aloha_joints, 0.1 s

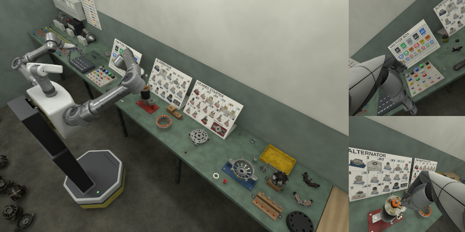R joints 114 59 -93 104 -101 89 -66, 618 -164 298, 15 9 -99, 70 -71 4, 0, tips 17 41 135, 17 60 136, 7 48 72, -11 45 64. L joints -10 85 43 138 87 -89 42, 432 458 305, 0 0 -100, -100 0 0, 104, tips 9 10 133, 25 -112 135, 6 -113 135, -11 -113 131. Torso joints 702. Base. Camera -115 -1138 1254, 50 43 -76, 67 -75 2
[-0.167, 1.489, 0.759, 2.406, 1.516, -1.554, 0.741, 1.00, 0.009, 0.010, 0.133, 0.025, -0.112, 0.135, 0.006, -0.113, 0.135, -0.011, -0.113, 0.131, 1.998, 1.037, -1.623, 1.811, -1.770, 1.556, -1.147, 0.00, 0.017, 0.041, 0.135, 0.017, 0.060, 0.136, 0.007, 0.048, 0.072, -0.011, 0.045, 0.064, 0.702, 0.000, 0.000, 0.000]

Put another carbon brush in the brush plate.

[-0.166, 1.491, 0.757, 2.406, 1.516, -1.553, 0.742, 1.00, 0.009, 0.010, 0.133, 0.025, -0.112, 0.135, 0.006, -0.113, 0.135, -0.011, -0.113, 0.131, 1.985, 1.043, -1.628, 1.819, -1.783, 1.546, -1.142, 0.00, 0.017, 0.048, 0.133, 0.018, 0.054, 0.134, 0.007, 0.047, 0.072, -0.011, 0.045, 0.064, 0.702, 0.000, 0.000, 0.000]
